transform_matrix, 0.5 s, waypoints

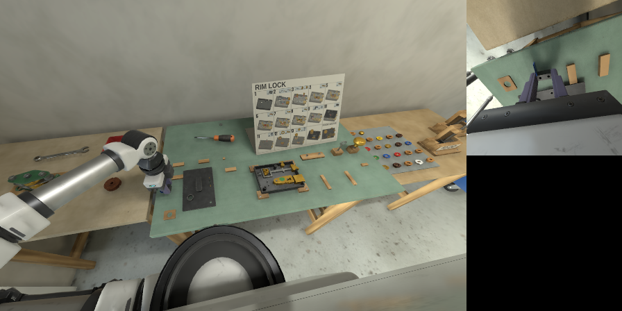R 567 178 34, 0 0 -100, 100 -9 0, 27. Base. Head -10 50. Camera 246 -13 550, 63 -11 -77, -17 -99 0
matrix: 0.087 0.996 0.002 0.567 0.996 -0.087 0.004 0.178 0.004 0.002 -1.000 0.034; gripper: 0.027
base: 0.000 0.000 0.000
head: -0.173 0.871

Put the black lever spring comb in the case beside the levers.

matrix: 0.590 0.807 0.006 0.560 0.807 -0.590 0.003 0.110 0.006 0.003 -1.000 0.069; gripper: 0.000
head: -0.174 0.871
